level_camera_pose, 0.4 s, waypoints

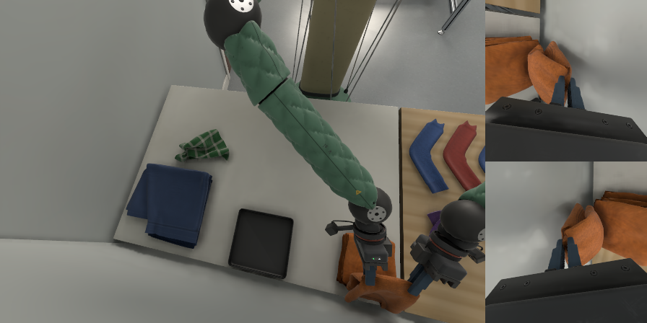R 236 689 -68, 7 62 -78, 12 78 62, 8. L 336 691 -88, -37 61 -70, -13 -78 -61, 7. Base. Camera 881, -12 93 36, 99 13 0
R559672233507562422512578562008 L584673228463561430487422439007 B500500500

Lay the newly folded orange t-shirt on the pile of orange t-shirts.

R563687253506556418511582557007 L589687248462556427489418444007
